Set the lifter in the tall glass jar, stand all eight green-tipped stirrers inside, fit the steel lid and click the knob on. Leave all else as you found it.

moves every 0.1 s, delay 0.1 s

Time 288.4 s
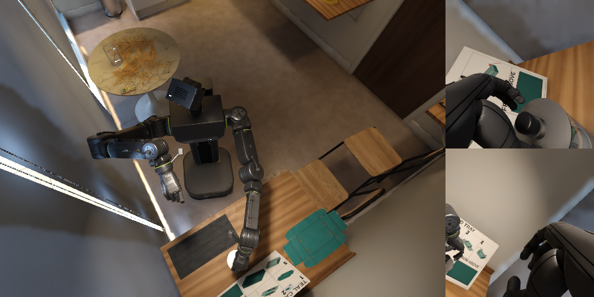C565 R463710301518590462538457418014t514520590i514559592m505537562r492534555l482533550e378709354 L518792246500600500533500594056t513495604i520427605m505426605r492466555l482468550e535757341

L501479503
L500464504498500500500
L500459511494500500500
L500461519490500500500e545508512
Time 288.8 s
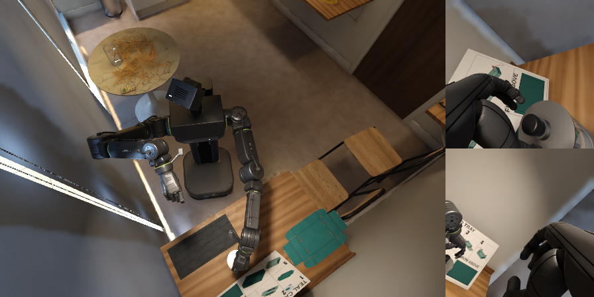C565 R463710300518590462538457418014t514520590i514559592m505537562r492534555l482533550e378709354 L518787246500600500533500594056t513495604i520427605m505426605r492467555l482468550e535755341

L502466527486500501500
L502466535483501501500
L501465542481501501500
L500466543481501501500
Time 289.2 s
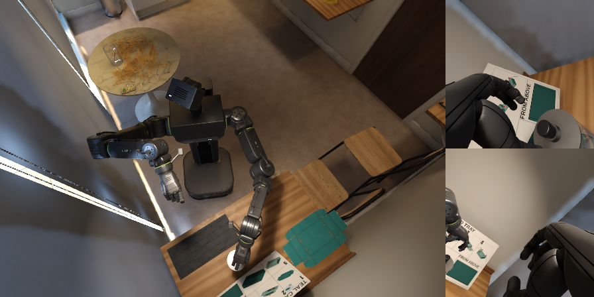C565 R463710301518590462538457418014t514520590i514559592m505537562r492534555l482533550e378709354 L518775252500599486533513594056t513495604i520427605m505426605r492467555l482468550e551759346

L500470539483500501500
L500481528489500501500
hold
hold
